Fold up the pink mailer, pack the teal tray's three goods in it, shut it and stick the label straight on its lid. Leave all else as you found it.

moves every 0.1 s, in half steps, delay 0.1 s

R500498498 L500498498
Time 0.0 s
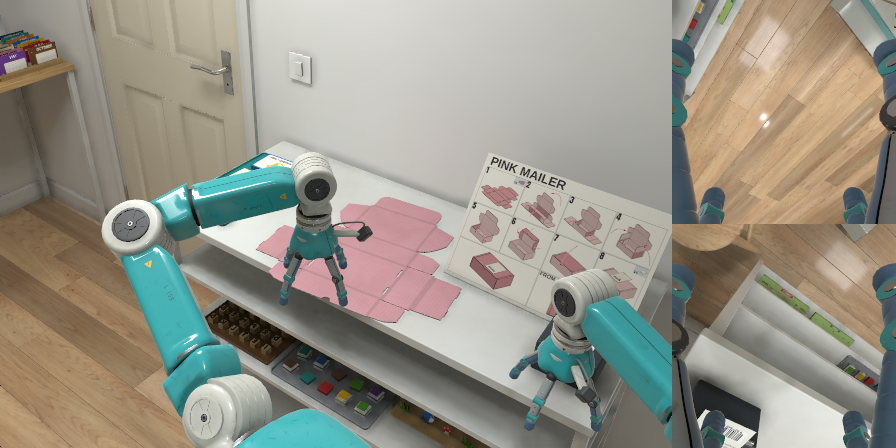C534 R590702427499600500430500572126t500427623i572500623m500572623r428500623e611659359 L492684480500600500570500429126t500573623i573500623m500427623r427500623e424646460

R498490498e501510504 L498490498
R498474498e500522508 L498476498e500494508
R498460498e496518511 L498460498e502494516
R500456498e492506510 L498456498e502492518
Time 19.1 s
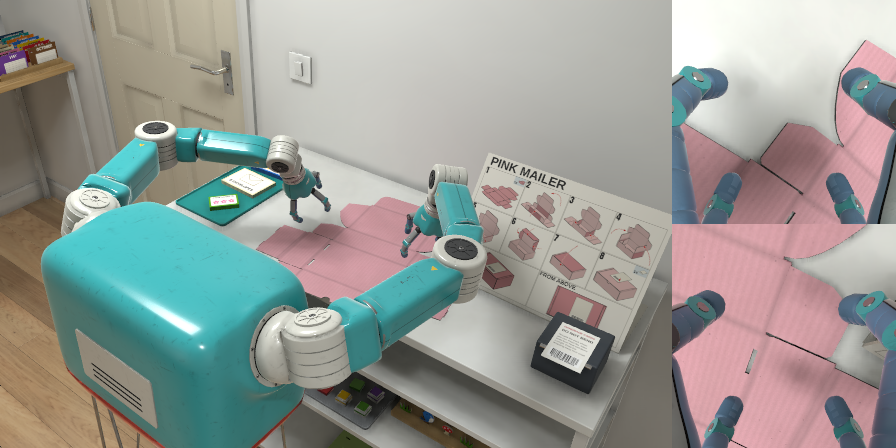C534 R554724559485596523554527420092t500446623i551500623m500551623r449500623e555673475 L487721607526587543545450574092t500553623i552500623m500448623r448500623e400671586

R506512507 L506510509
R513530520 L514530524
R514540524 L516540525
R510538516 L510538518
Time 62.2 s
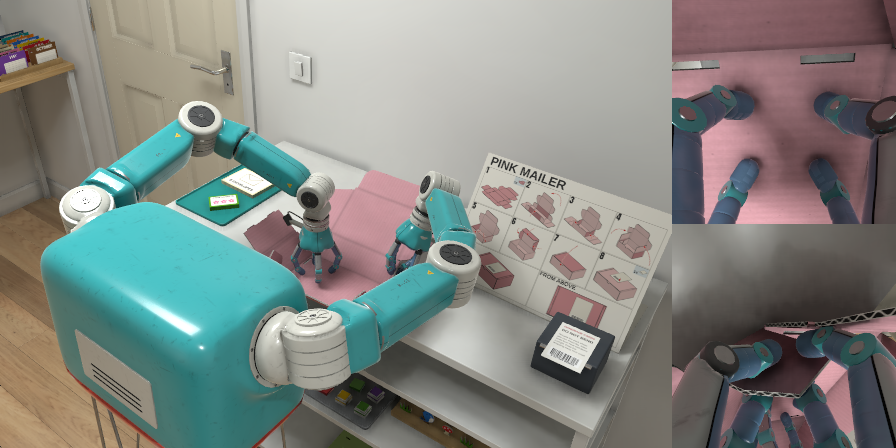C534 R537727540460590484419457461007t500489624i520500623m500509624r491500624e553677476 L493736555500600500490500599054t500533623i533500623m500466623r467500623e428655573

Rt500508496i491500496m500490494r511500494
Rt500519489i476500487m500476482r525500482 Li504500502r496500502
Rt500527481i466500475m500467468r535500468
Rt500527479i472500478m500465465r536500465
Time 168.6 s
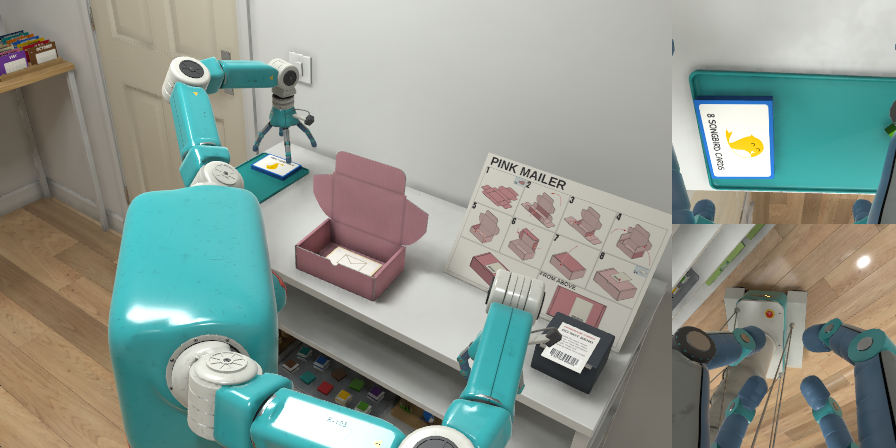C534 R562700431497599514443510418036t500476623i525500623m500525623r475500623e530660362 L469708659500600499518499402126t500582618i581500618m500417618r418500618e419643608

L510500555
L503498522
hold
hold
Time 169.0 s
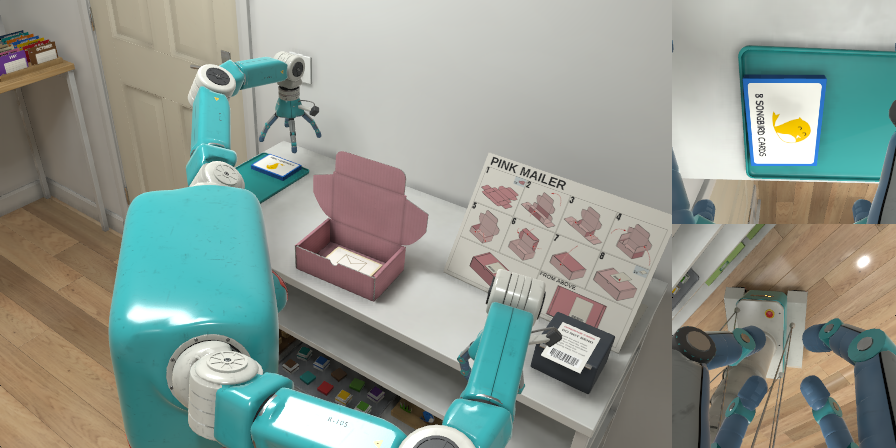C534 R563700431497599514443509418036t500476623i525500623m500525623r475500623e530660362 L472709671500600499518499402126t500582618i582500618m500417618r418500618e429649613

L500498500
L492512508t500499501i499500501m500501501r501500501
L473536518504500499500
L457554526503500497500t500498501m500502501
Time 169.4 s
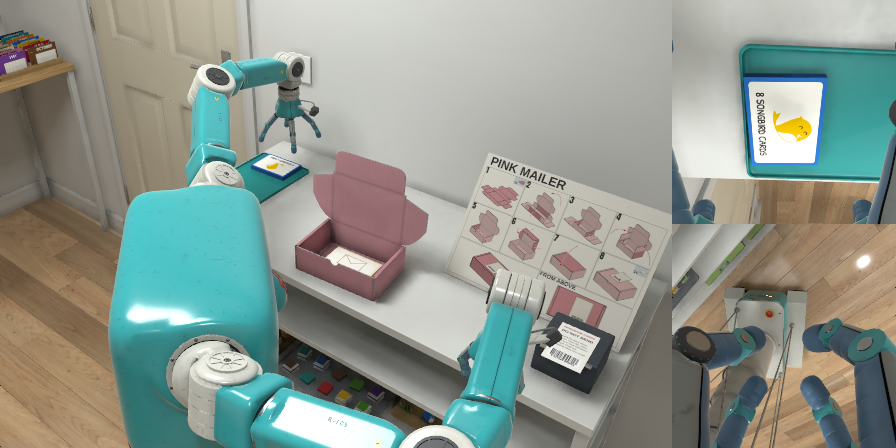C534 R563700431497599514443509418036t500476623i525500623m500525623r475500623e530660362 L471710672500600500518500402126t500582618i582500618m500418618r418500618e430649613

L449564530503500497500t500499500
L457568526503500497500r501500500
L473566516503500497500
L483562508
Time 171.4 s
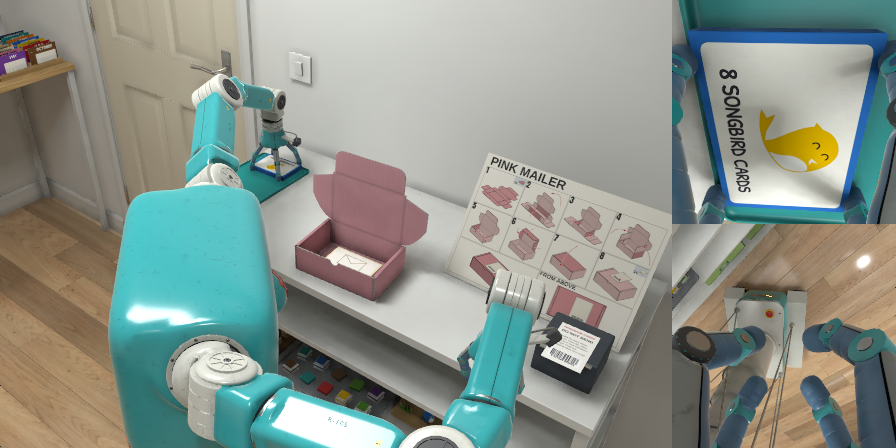C534 R562700431497599514443509418036t500476623i525500623m500525623r475500623e530660362 L460735680503600505517504401126t500572622i569500623m500431624r430500623e432655615

L500442482i483501504
L503430458i483501504r520501505
L504446427i483501504r520501505
L506468400e428452463
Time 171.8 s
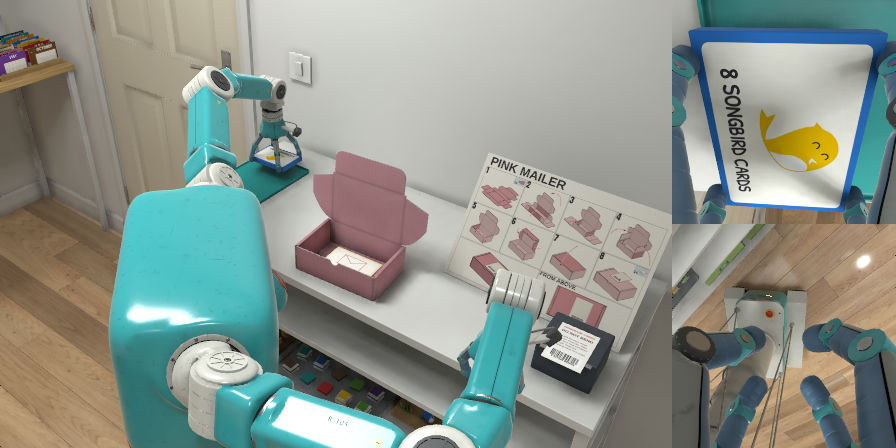C534 R562700431497599513443509418036t500476623i525500623m500525623r475500623e530660362 L461724675503600505517504401126t500571623i569500624m500431624r430500623e426648612

L507478386500500498500
L507482379t500491503i483501504m499518504r520501505
L506482375i483502504m499518504r520502505
L509482377i483502504m499518504r520502505
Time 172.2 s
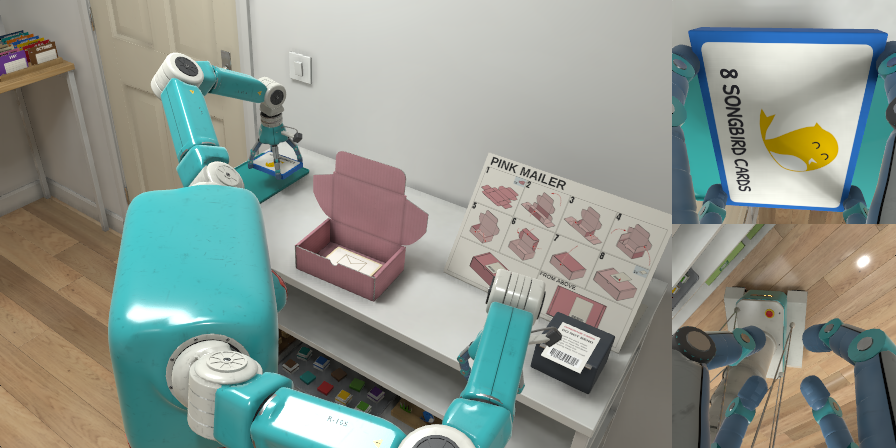C534 R562700431497599514443509418036t500476623i525500623m500525623r475500623e530660362 L462719652503600506517505402126t500571623i569500624m500431624r430500623e411638603

L509482377498498500500i483502504m499518504r520502505e462476461
L506482375i483502504m499518504r520502505
L506482375i483502504m499518504r520502504
L507484377496500501500i483502504m499518504r520502504
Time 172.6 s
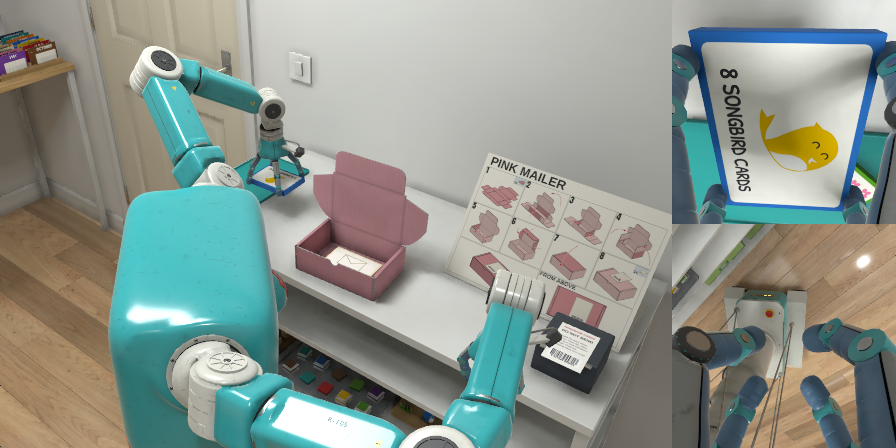C534 R562700431497599513443509418036t500476623i525500623m500525623r475500623e530660362 L464715624503600506518505402126t500571623i569500624m500431624r430500624e402631594

L509488379485500506500i483502504m499518504r520502504
L510490381472498513500i483503504m499518504r520503505
L523494384468498522500i483503504m499518504r520503505e542524548
L539496391469500527500i483503504m499518504r520503505
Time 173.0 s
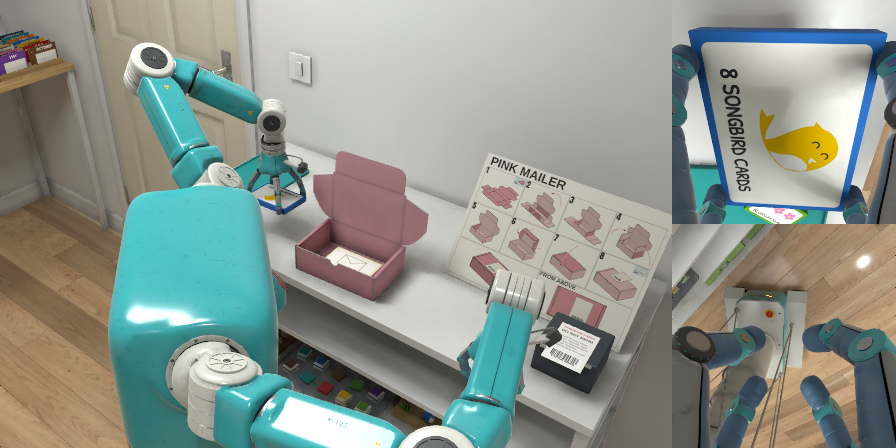C534 R562700431497599514443509418036t500476623i525500623m500525623r475500623e530660362 L466713597499600496519496402126t500571623i569500624m500431624r430500624e402629591

L560496404484502522500i484503504m498518504r520503505
L579498416503502514500i484503504m498518504r520503504
L588498429515500503500i484503504m498518504r520503504
L594500437522500489500t499490503i484503503m498517504r520503504
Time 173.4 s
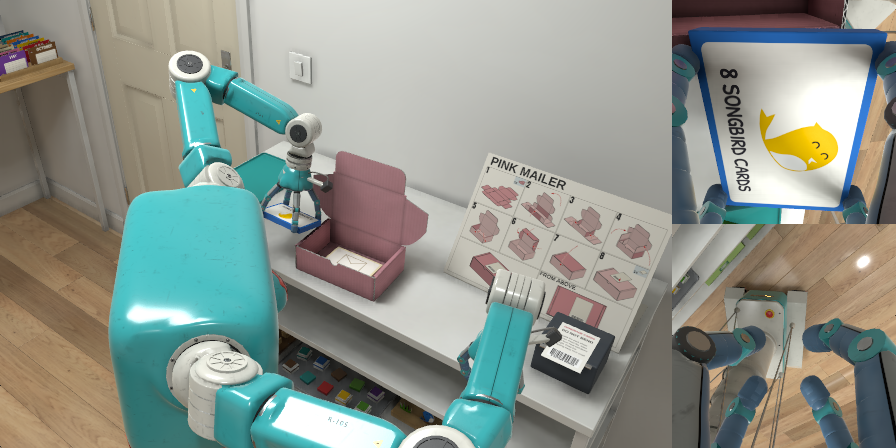C534 R562700431497599514443510418036t500476623i525500623m500525623r475500623e530660362 L479712575483598486519490402126t500571623i569500624m500431624r430500624e423641608

L595500439521500477500i484503503m498517504r520503504e636576522
L594500437518500469500i484503503m498517504r520503504
L582498446513500475500i484503504m498518504r520503505
L566498456505500487500i484503504m498517504r520503505
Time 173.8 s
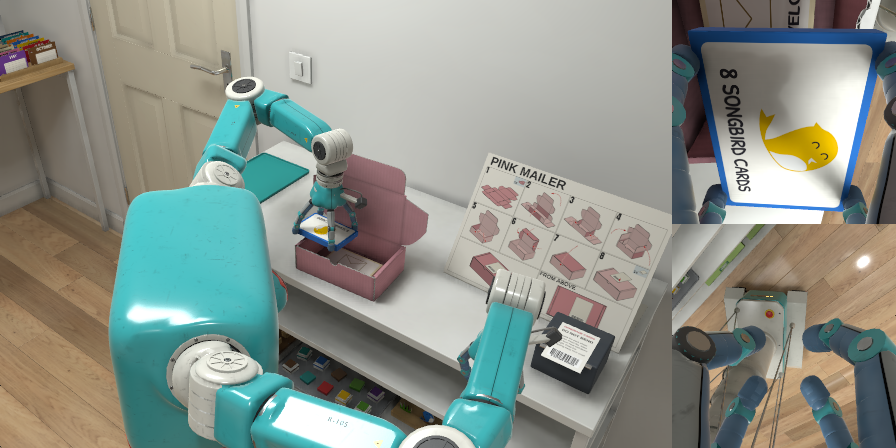C534 R563700431497599514443510418036t500476623i525500623m500525623r475500623e530660362 L501713562497600502518503402126t500571623i569500624m500431624r430500624e454658615

L539498475501500494500i484504504m498517504r520504505
L514498491i484504504m498517504r520504504
Li484504504m498517504r520504504
Lt499490503i484504504m498517504r520504504
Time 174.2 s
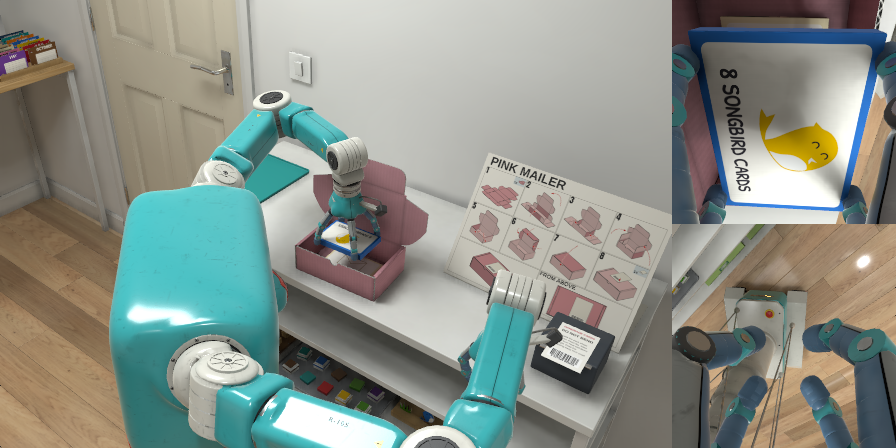C534 R563700431497599514443509418036t500476623i525500623m500525623r475500623e530660362 L511713556503600505519504402126t500571623i569500624m500431624r430500624e466663612

L498500500i484504503m498517504r520504504
L504518509t499489503i484504503m498517504r520504504
L513540522t499489503i484504503m498517504r520504504
L511556520t499489503i485504504m498517504r520504505
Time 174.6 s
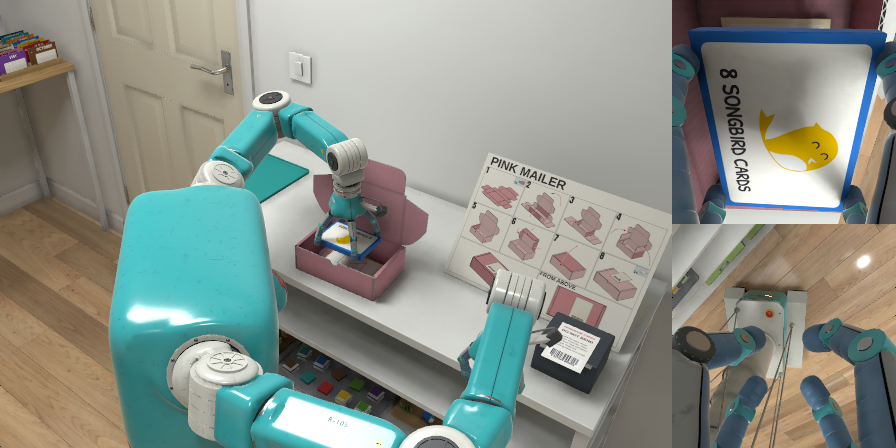C534 R563700431497599514443510418036t500476623i525500623m500525623r475500623e530660362 L511715557503600505519504402126t500571623i569500624m500431624r430500624e466664612

L504562507t499489503i485504504m498517504r520504505
L498560498t499489503i485504504m498517504r520504504
L497556497t499491503i487503503m498514503r517503504
L496534499t500496501i495501502m499506502r507501502
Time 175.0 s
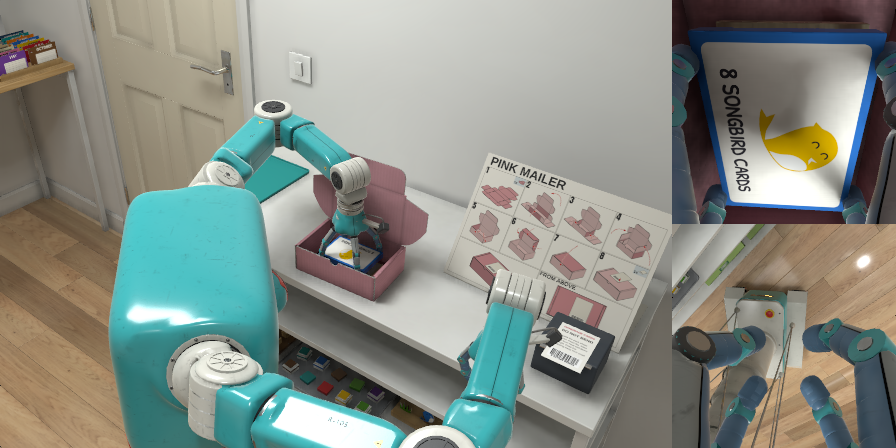C534 R563700431497599514443509418036t500476623i525500623m500525623r475500623e530660362 L513728559503600505519504402126t500571623i569500624m500431624r430500624e465671613

L498510498t500501500i501500500m500499500r499500500
Lt500502500i502500500m500499500r498500500
L498502500t500503499i502500499m500498499r497500499
Lt500503499i503500499m500497499r497500499
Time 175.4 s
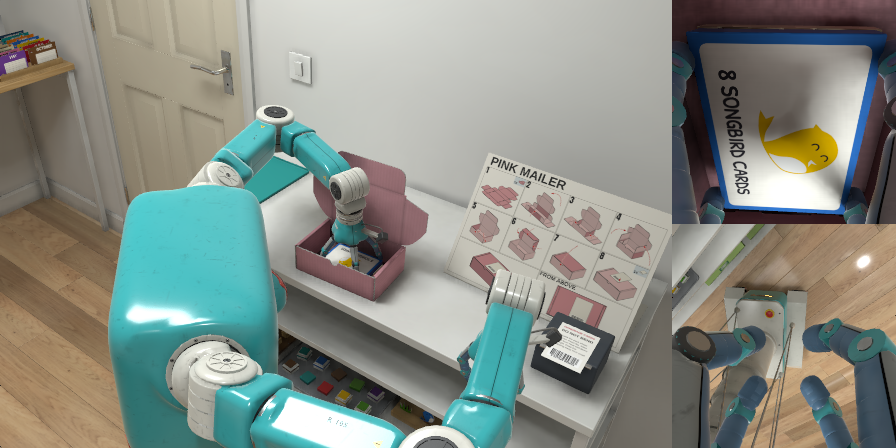C534 R562700431497599514443510418036t500476623i525500623m500525623r475500623e530660362 L513733559503600505519504402126t500573623i572500623m500428623r427500623e466673613

Lt500507496i507500496m500493496r493500496
Li507500496m500492495r493500496
Lt500503498i505500497m500495497r496500497
Lm500498499r499500499
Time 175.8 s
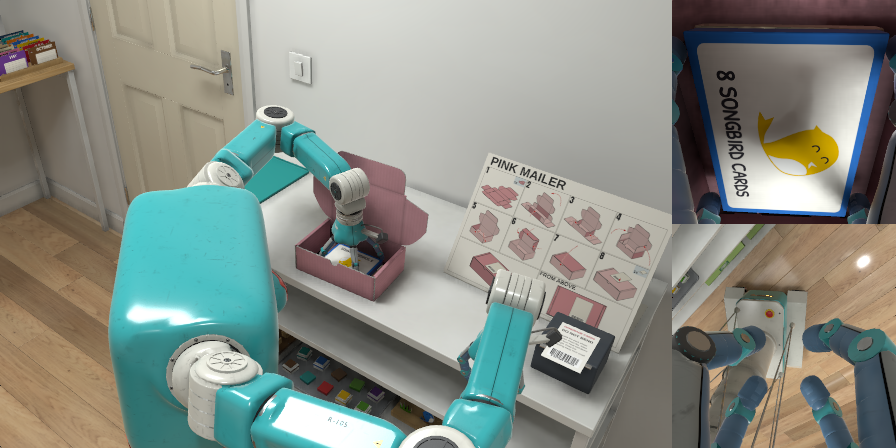C534 R562700431497599514443509418036t500476623i525500623m500525623r475500623e530660362 L513733559503600505519504402126t500580619i577500620m500422620r421500620e465673613

hold
hold
L498496500
L498482500
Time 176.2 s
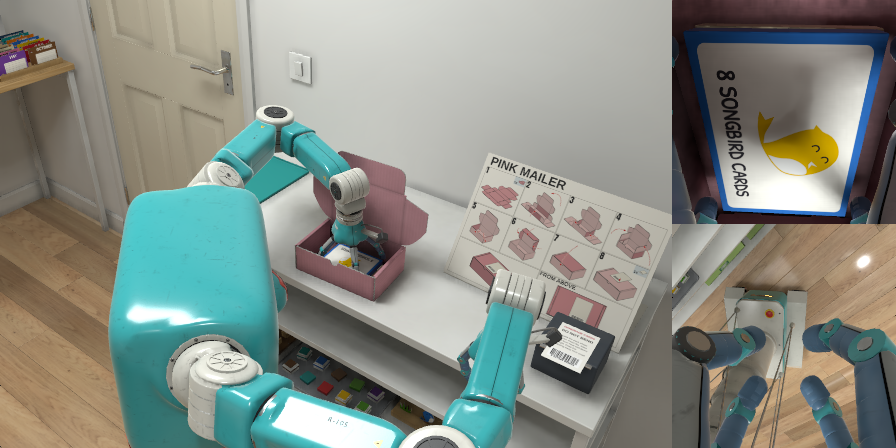C534 R562700431497599514443509418036t500476623i525500623m500525623r475500623e530660362 L513733559503600505519504402126t500580619i580500619m500420619r420500619e465673613

L498462500
L498442498
L497426497t500496502i498500501m500502501r502500501
L491426490i497500502m500503502r503500502e503460495
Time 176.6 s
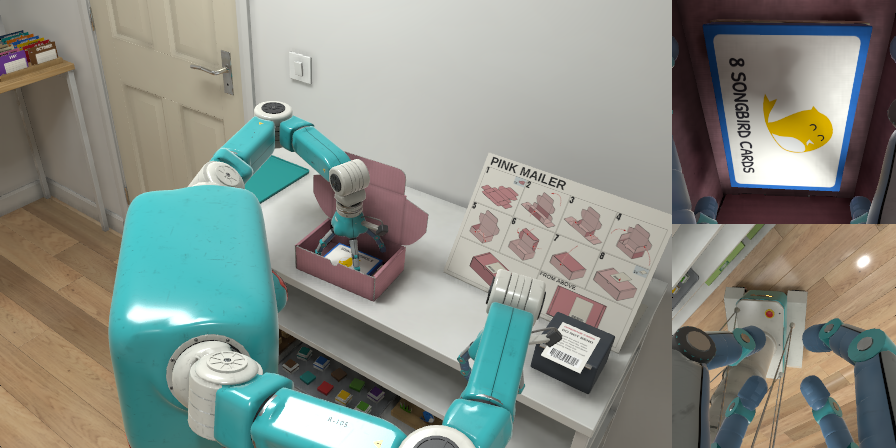C534 R563700431497599514443509418036t500476623i525500623m500525623r475500623e530660362 L513726559503600505519504402126t500580619i580500619m500420619r420500619e465670613

L485436481t500498502i499500501m500501501r501500501
L485450479t500497502i496500503m500504503r504500503
L488464482t500497501i494500502m500506502r506500502
L493480489t500499500i497500501m500503501r503500501
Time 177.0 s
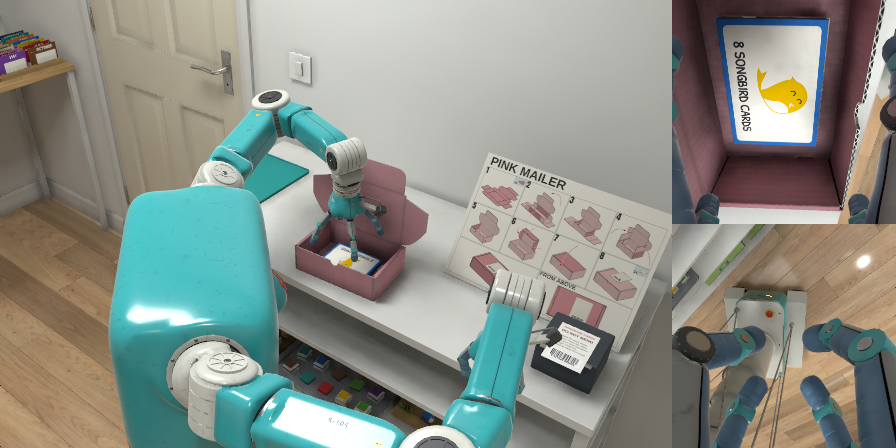C534 R562700431497599514443509418036t500476623i525500623m500525623r475500623e530660362 L510712556504600505519504402126t500576622i578500621m500422620r422500621e466663612

L497490497t500498500i494500502m500506502r506500502
Lt500500501i501500500m500499500r499500500
L498498500t500501500
Lt500501500
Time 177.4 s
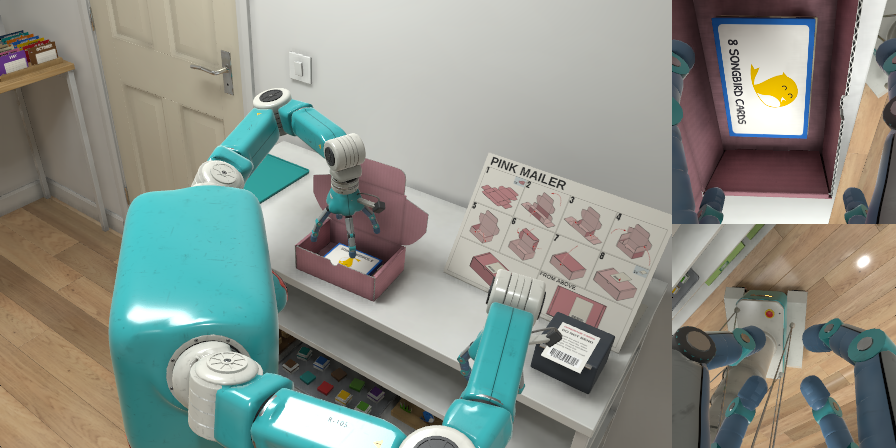C534 R563700431497599514443509418036t500476623i525500623m500525623r475500623e530660362 L510710554503600504519504402126t500574622i572500623m500428623r428500623e467662612

B499500505
B498500514
B498500527
R496496501 B497501539
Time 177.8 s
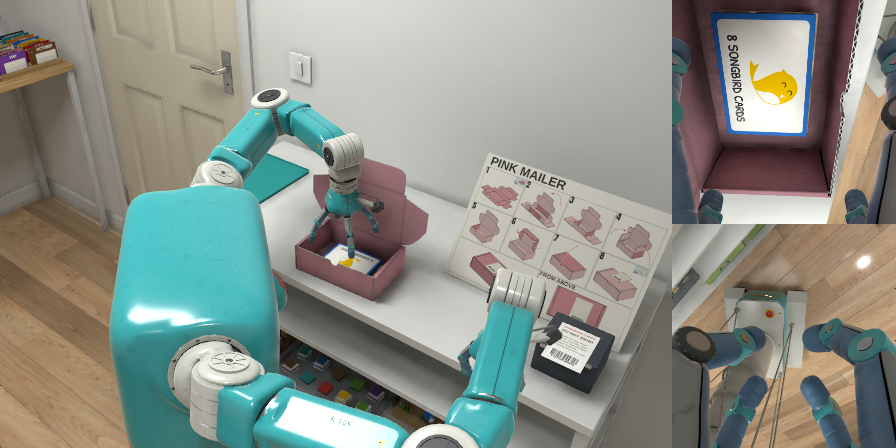C534 R563700433497599514445509417036t500476623i525500623m500525623r475500623e531660363 L508710555503600504520504402126t500575622i574500622m500425622r426500622e464662612

L498498502 B495502548
R500498502 B494503558
B494505567
R498498502 L498498500 B493507574
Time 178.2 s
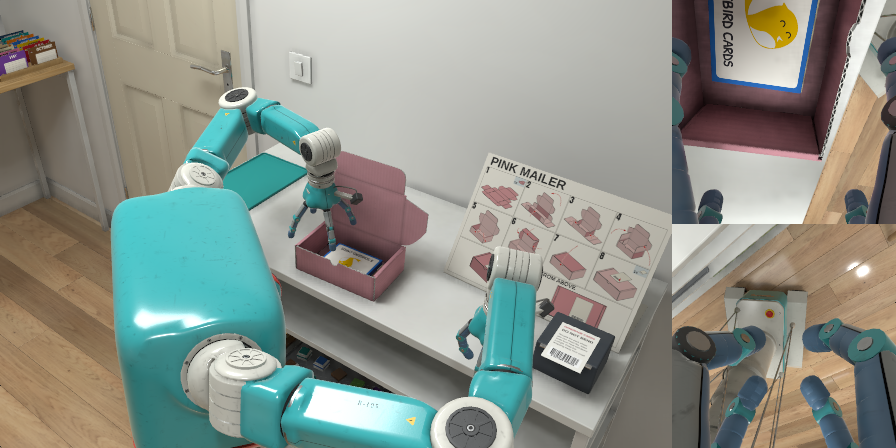C534 R565700448495599513456510411036t500476623i525500623m500525623r475500623e543660374 L494710562503600505533504406126t500575622i574500622m500425622r426500622e443662612

L498498500 B493509579
B493511583
B492514581
L500498500 B491516579
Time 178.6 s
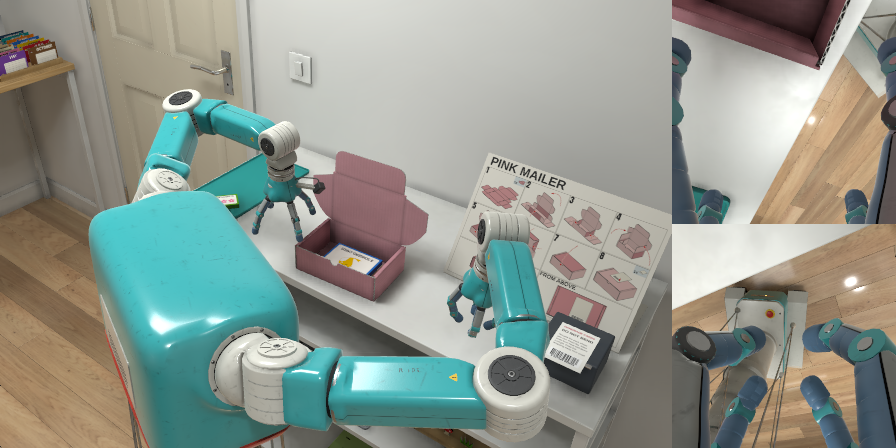C534 R564700472492599512476510403036t500476623i525500623m500525623r475500623e559660396 L471710568502600505552504415126t500575622i574500622m500425622r426500622e410662607

B491519577
B492521571
B492524564
B493526551
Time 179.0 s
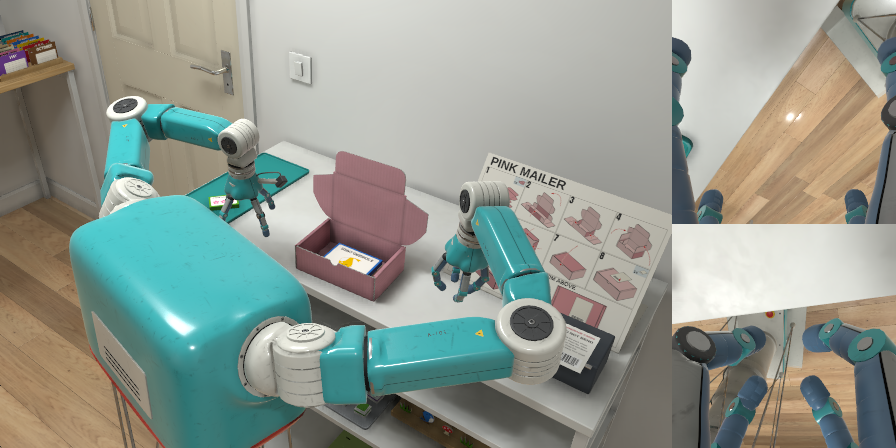C534 R560700496490599510497510401036t500476623i525500623m500525623r475500623e571660420 L448710570500600506569504428126t500575622i574500622m500425622r426500622e381662595

B493528540
B494530526
B494531516
R499496496 L500496498
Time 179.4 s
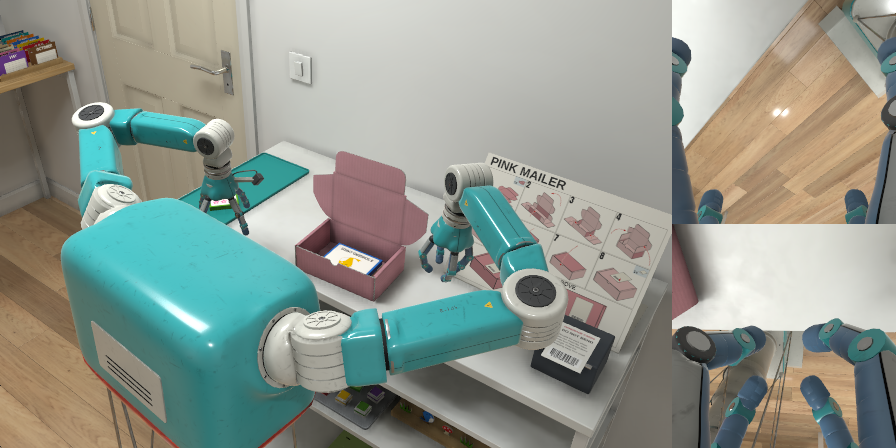C534 R556700509489599508508509401036t500476623i525500623m500525623r475500623e575660435 L436710570500600505577504436126t500575622i574500622m500425622r426500622e367662587

hold
hold
hold
hold
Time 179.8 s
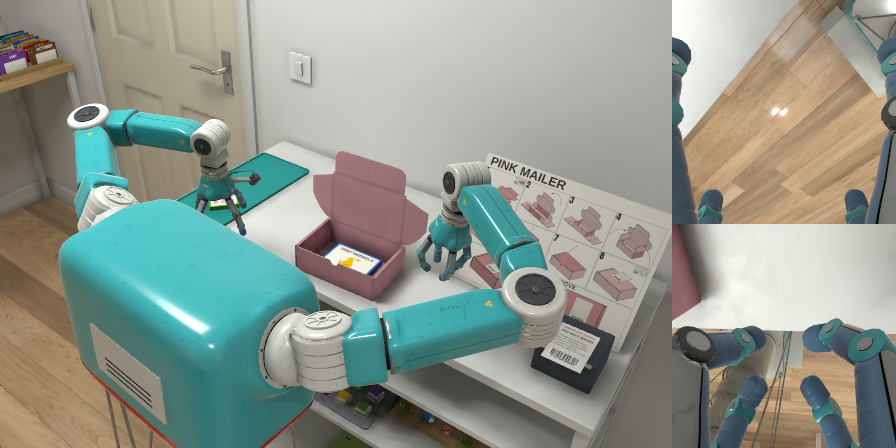C534 R555700509489599508509509401036t500476623i525500623m500525623r475500623e575660435 L436710569500600505577504436126t500575622i574500622m500425622r426500622e366662586

L500498498
hold
hold
hold
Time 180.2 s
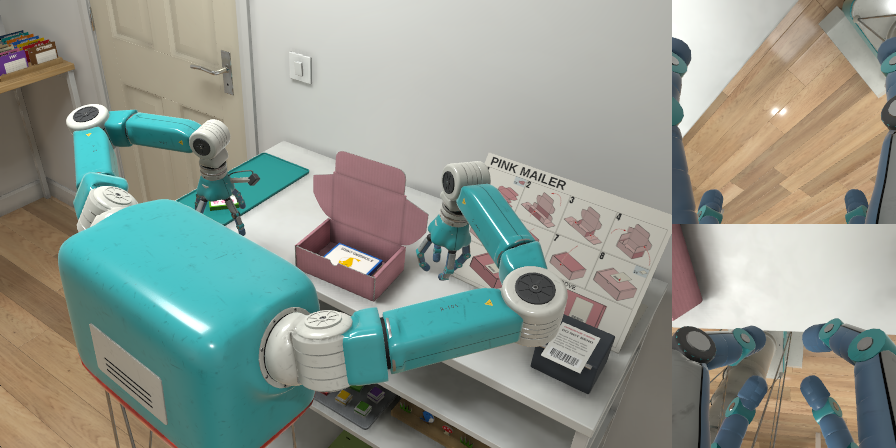C534 R555700509489599508509509401036t500476623i525500623m500525623r475500623e575660435 L435710569500600505577504437126t500575622i574500622m500425622r426500622e365662586

L501496533500498500500t500497501i499500501m500501501r501500501 B500500500
L506494570498496500500t500495502i496500502m500504502r504500502
L507494593498496500500t500491503i490500504m500510504r510500504
L507492601498496498500t500496500i494500500m500506500r506500500
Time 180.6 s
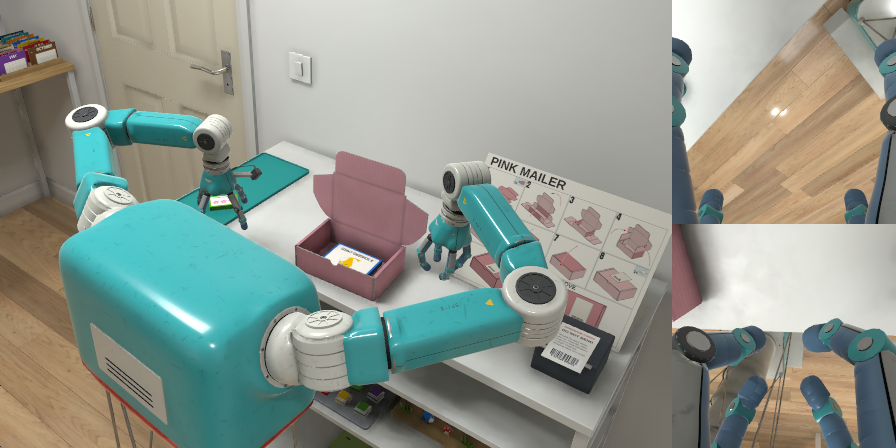C534 R555700510489599508509509401036t500476623i525500623m500525623r475500623e575660436 L436710577499600505579503438126t500572623i573500623m500426623r427500623e364662585

L508492607500494498500t500498499i497500499m500503499
L509494611500494500500t500499498i499500498m500501498r501500498
L508494609498494500500t500498499i497500499m500503499r503500499
L508492605500494498500t500497500i496500500m500504500r504500500
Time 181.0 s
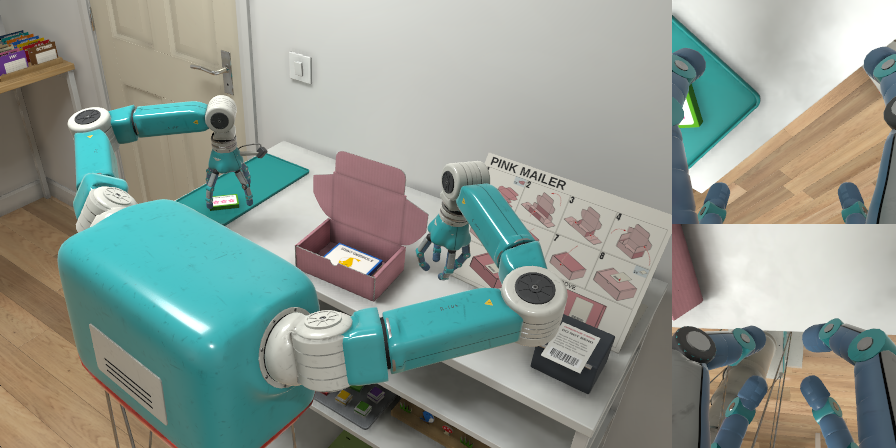C534 R555700509489599508509510401036t500476623i525500623m500525623r475500623e575660435 L437708601500600502581502441120t500567623i566500624m500433623r434500623e366664586

L508492607500494500500t500496500i495500500m500505500r505500500
L508492605500496500500t500496500i495500500m500505500r505500500
L507494587500496500500t500497500i495500500m500505500r505500500
L504494563t500497500i496500500m500504500r504500500
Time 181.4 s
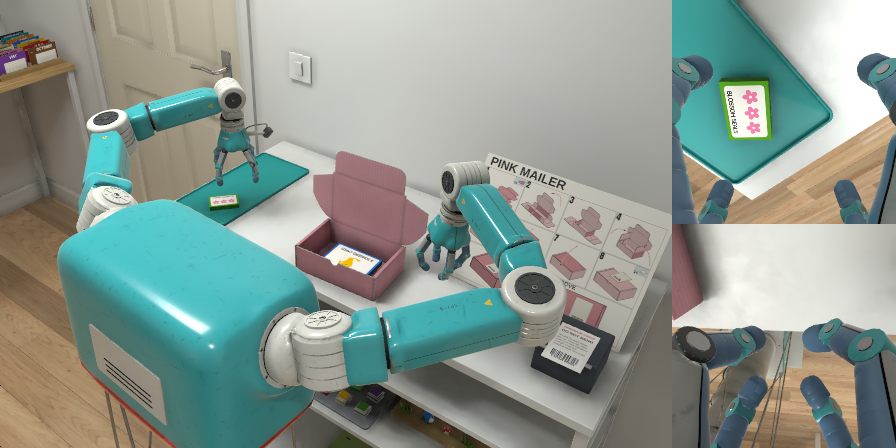C534 R555700509489599508509510401036t500476623i525500623m500525623r475500623e575660435 L439707624500600500583500445110t500562623i561500623m500439623r439500623e376666589

L501494533502498500500t500497500
L500496508t500497500
Li495500501m500506501r506500501
Lt500494501i488500501m500512501r512500501
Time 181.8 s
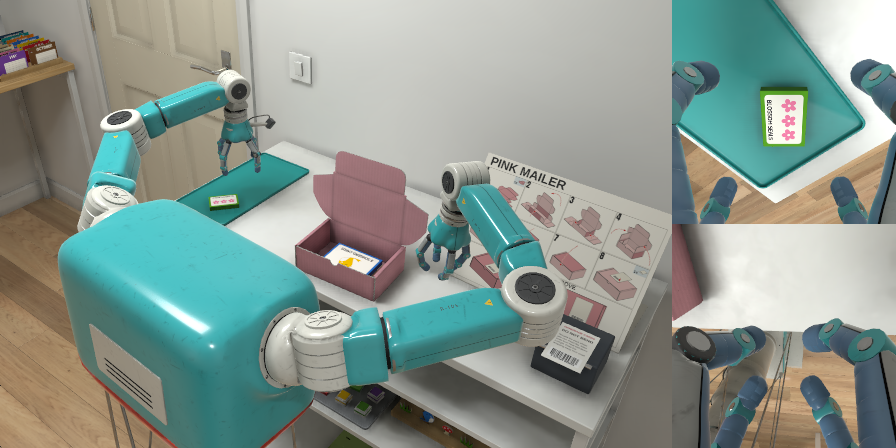C534 R555700509489599508509509401036t500476623i525500623m500525623r475500623e575660435 L440707633500600500584500446103t500558623i557500623m500443623r443500623e382667590

Lt500499500i497500500m500503500r502500500
Li504500499m500495499r495500499
L500496500m500493499
hold
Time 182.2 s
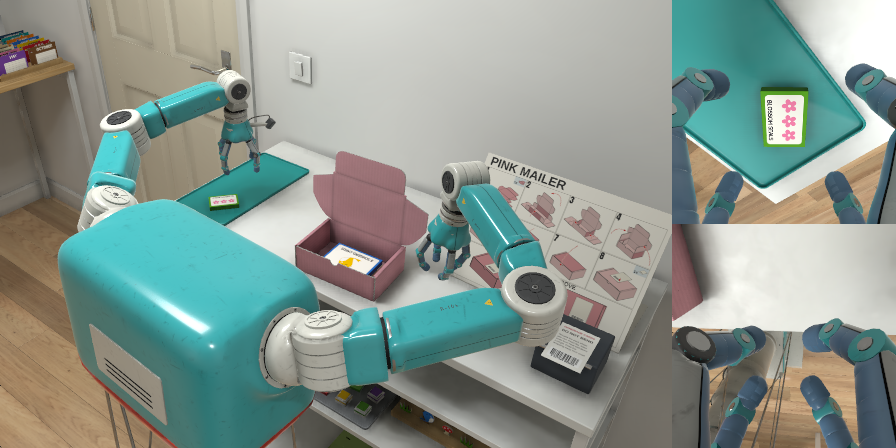C534 R555700509489599508509509401036t500476623i525500623m500525623r475500623e575660435 L440707633500600500584500446095t500556623i552500624m500448624r447500624e382667590

hold
L500496498
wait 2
L480524492r501500500
L459550489t500499500i499500500m500501500
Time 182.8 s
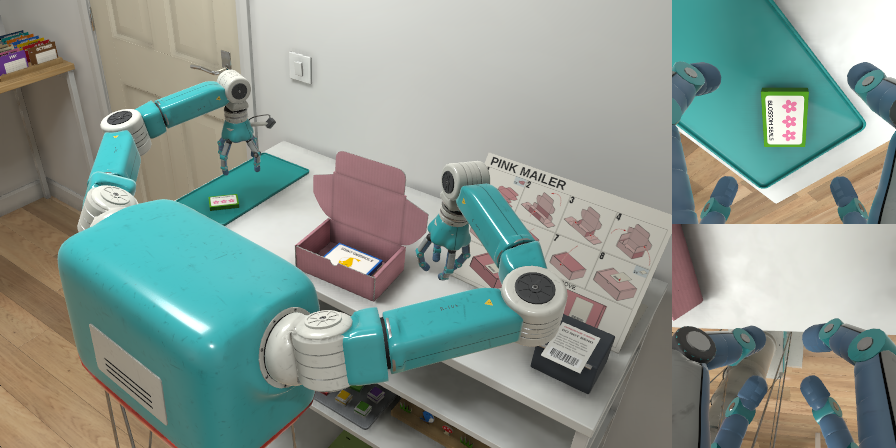C534 R555700509489599508509509401036t500476623i525500623m500525623r475500623e575660435 L440707633500600500584500446100t500557623i556500623m500443623r443500623e382667590

L446564488
L448568487
L460570488
L475566491
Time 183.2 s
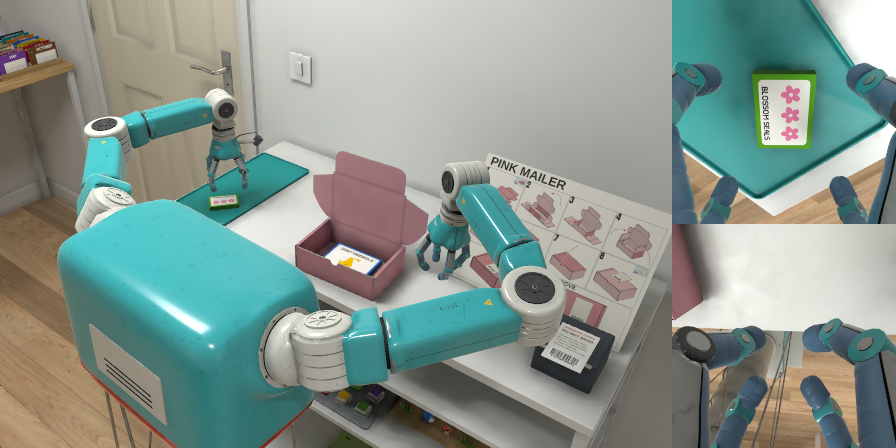C534 R555700509489599508509509401036t500476623i525500623m500525623r475500623e575660435 L430721631500600500584501446099t500556623i556500623m500444623r444500623e371671588

L489560496
L496548499
L498528498
hold
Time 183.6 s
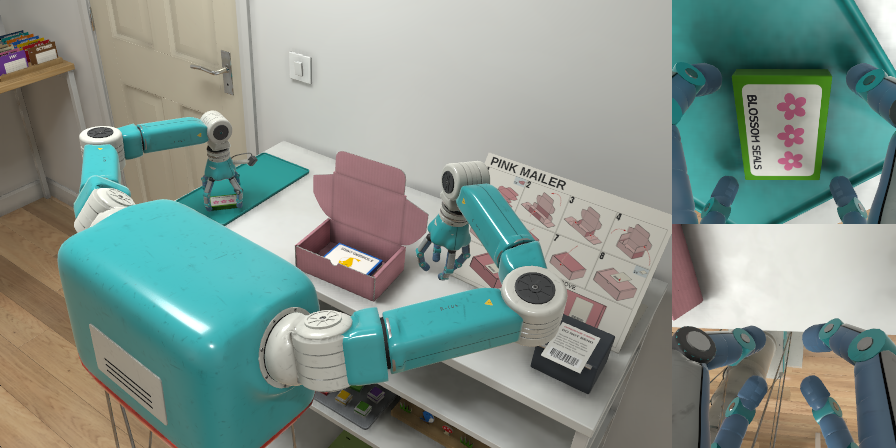C534 R555700509489599508509509401036t500476623i525500623m500525623r475500623e575660435 L427734630500600500584501446099t500556623i556500623m500444623r444500623e368676587

hold
hold
L500498500t500496500i496500500m500505500r505500500
L500498502t500497501i495500501m500505501r506500501
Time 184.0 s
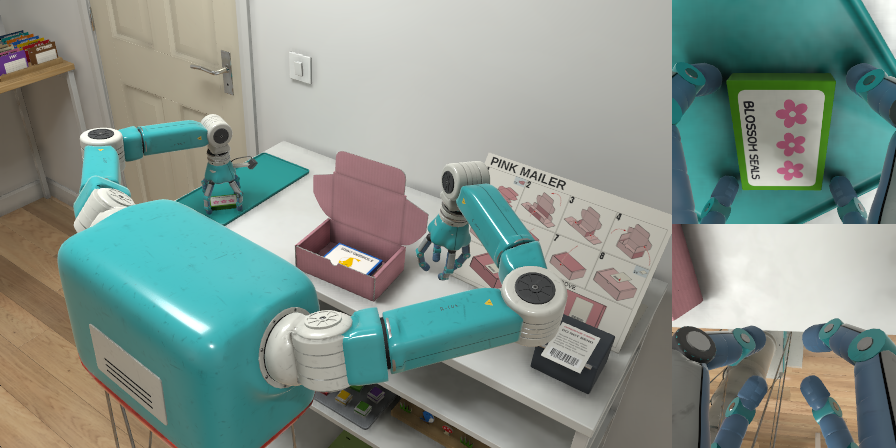C534 R555700509489599508509509401036t500476623i525500623m500525623r475500623e575660435 L427736630500600500584501446099t500556623i556500623m500444623r444500623e368676587

Lt500493500i489500500m500511500r512500500
Lt500492500i487500500m500512500r513500500
Lt500489499i483500499m500516499r517500499
Lt500490499i485500498m500515498r516500498
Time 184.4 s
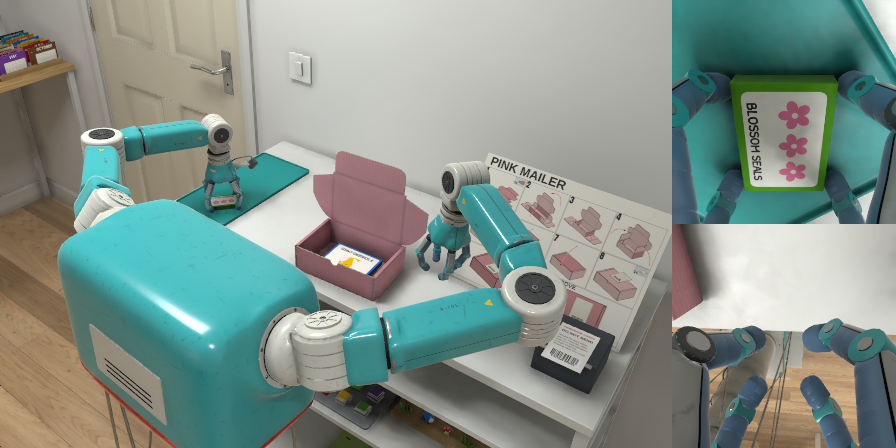C534 R555700509489599508509509401036t500476623i525500623m500525623r475500623e575660435 L427736630500600500584501446082t500549623i546500623m500454623r453500623e368676587

Lt500491499m500514498
L500496500
L500482500
L500464498i489500499
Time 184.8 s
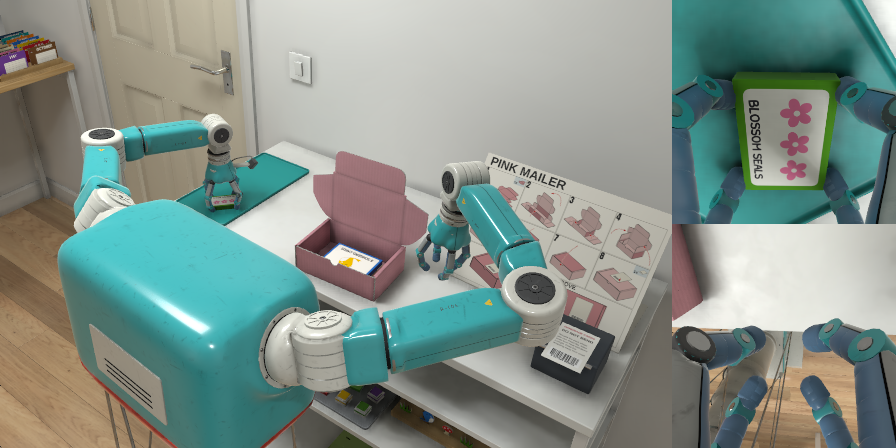C534 R555700509489599508509509401036t500476623i525500623m500525623r475500623e575660435 L427736630500600500584501446077t500546623i543500623m500456623r455500623e368676587

L508440490500504500500
L521428477500512500500
L544438451500524500500
L566456428500534500500e524484507
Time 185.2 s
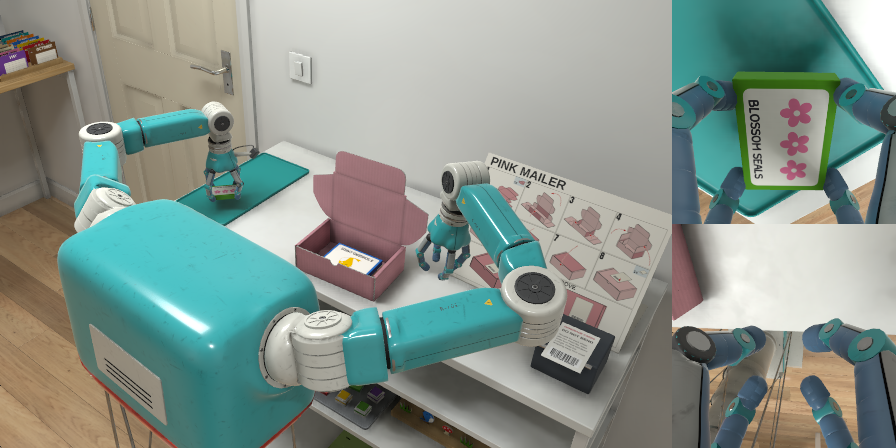C534 R555700509489599508509509401036t500476623i525500623m500525623r475500623e575660435 L429725628500600500582500443076t500545623i542500623m500456623r455500623e369672587

L577466417500540500500m499514498r515500498e537490510
L579468414500540500500
L578474412498540500500
L577476413498538498500m499514498r515499498
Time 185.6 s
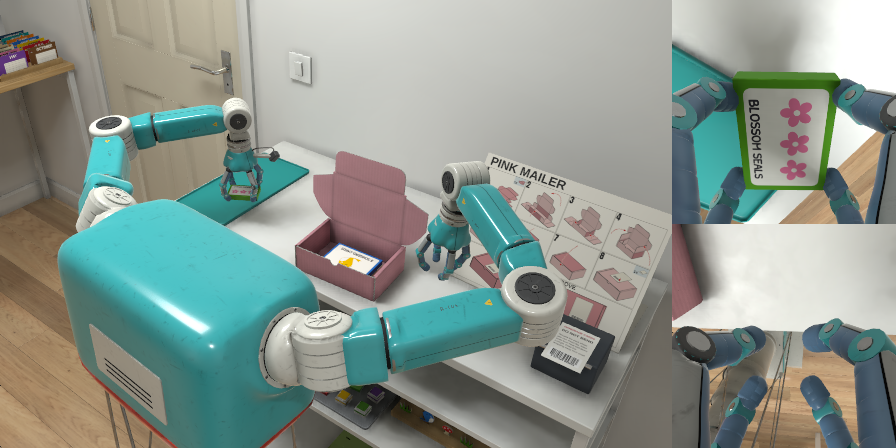C534 R555700509489599508509509401036t500476623i525500623m500525623r475500623e575660435 L446717611500600501562501422075t500544623i541500623m500456623r455500623e376670589

L574480411500538498500m498514498r515499498
L576484411500538500500i492499498m498514498r515499498
L578490410500534500500i493499499m498514498r515499498
L581494414498528498500i492499499m498514498r515499498
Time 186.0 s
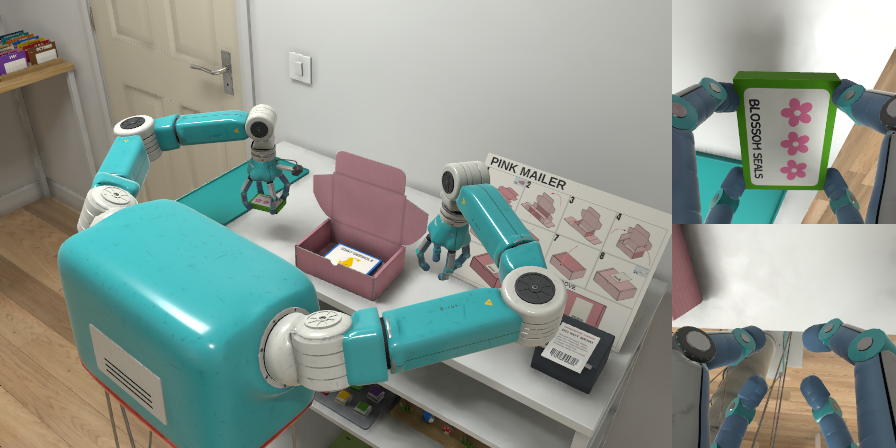C534 R555700509489599508509509401036t500476623i525500623m500525623r475500623e575660435 L463713592500600501537501407075t500544623i540500623m500456623r455500623e391671591

L583496422498520498500i492499499m497514498r515499498
L586496429500514500500i491499498m497513498r515499498
L588498435500508500500i491499498m497513498r514499498
L593498438i490499498m497513498r514499498
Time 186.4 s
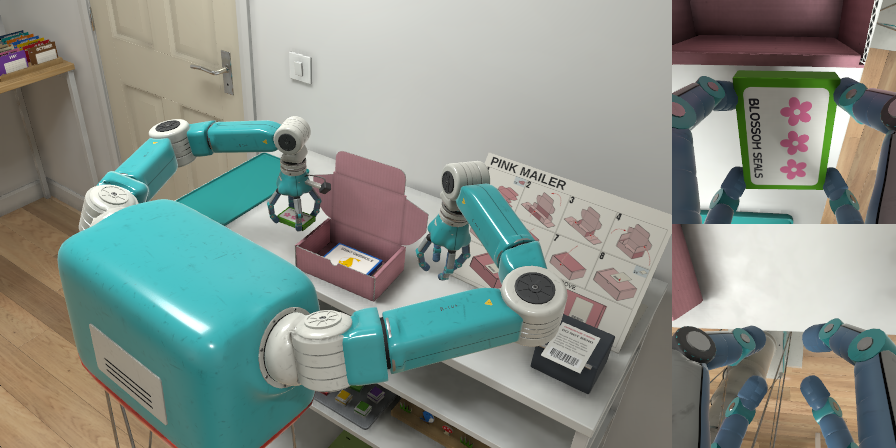C534 R555700509489599508509509401036t500476623i525500623m500525623r475500623e575660435 L482712574500600500521500402076t500545623i542500623m500456623r455500623e412672589

L593500442i490499499m497513499r514499499
L590500445i490499499m497512499r513499499
L577500452i490499499m497512499r513499499
L561498461i490499499m497513498r514499498
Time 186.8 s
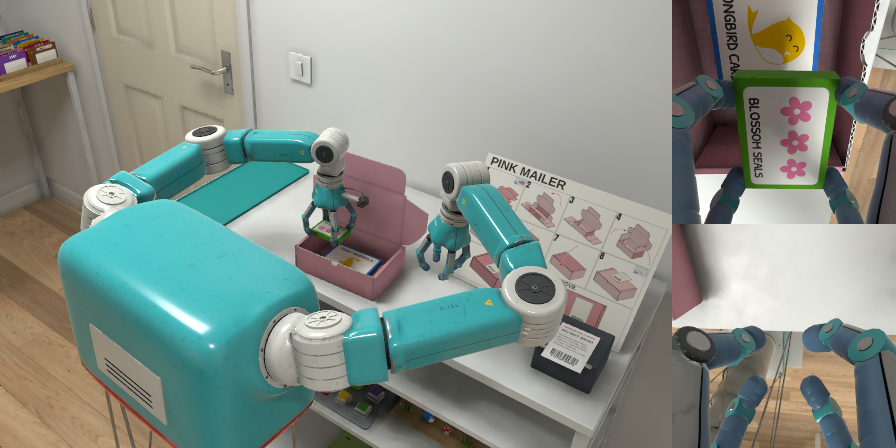C534 R555700509489599508509509401036t500476623i525500623m500525623r475500623e575660435 L502713562499600500519500402076t500546623i543500623m500456623r455500623e433671580

L532498478i490499499m497513498r514499498
Li490499499m497513498r514499498
L498496500502502498500i490499498m497513498r513499498
Li490499498m497513498r513499498
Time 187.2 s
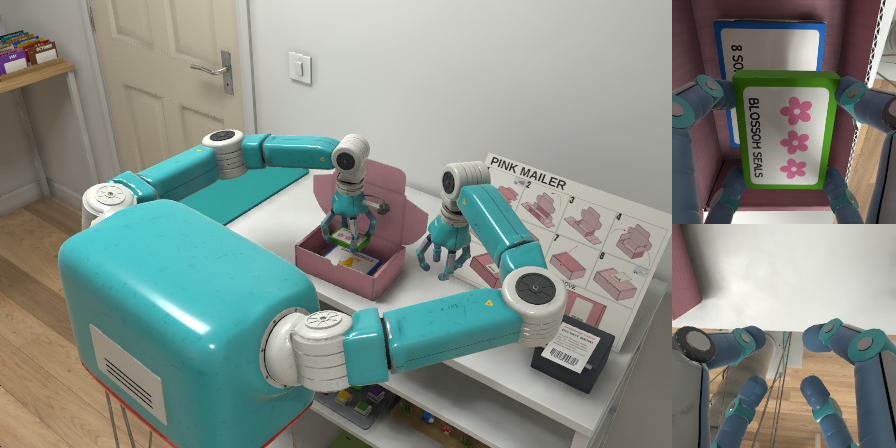C534 R555700509489599508509509401036t500476623i525500623m500525623r475500623e575660435 L511713556500600500520500402076t500546623i543500623m500456623r456500623e441671575

L500500500i490499498m497513498r513499498
L509518510i490499499m497512498r513499498
L515538521i490499499m497512498r513499498
L509550514i490499499m497512498r513499498
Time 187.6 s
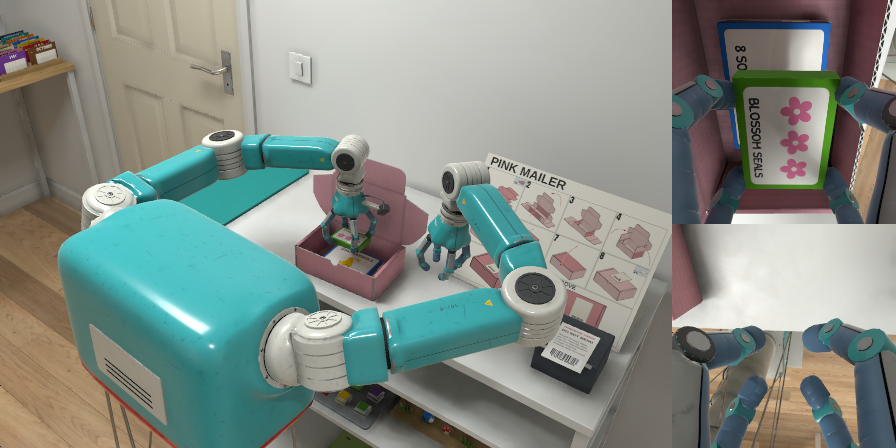C534 R555700509489599508509510401036t500476623i525500623m500525623r475500623e575660435 L512715558500600500519500402076t500546623i542500623m500456623r455500623e441671574

L501554504i490499499m497512498r513499498
L498550498i490499499m497512498r513499498
L499540496500500500500t500494500i492499500m497509499r510499499
L500522498t500498500i497500500m499503500r503500500
